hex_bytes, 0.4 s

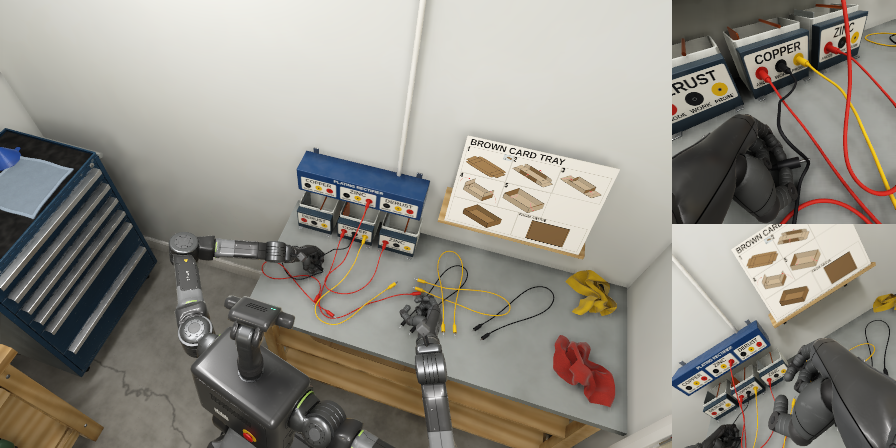R 193 1231 631, -54 42 73, 81 1 59, 9, tips 17 29 106, 18 64 108, 6 43 74, -10 40 66, -22 39 59. L -78 1602 968, 41 88 -25, -52 0 -85, 1, tips 18 -34 107, 18 -57 108, 7 -43 65, -10 -40 58, -21 -41 53. Base. Camera 1602, -1 81 59, 100 1 0

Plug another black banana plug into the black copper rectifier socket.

800800800800800800E6D8008008008008008008008008008008008008008008005E28106C1836813788FFF8008008008008008008007F37F57F47E97F77F87E87E5800800800
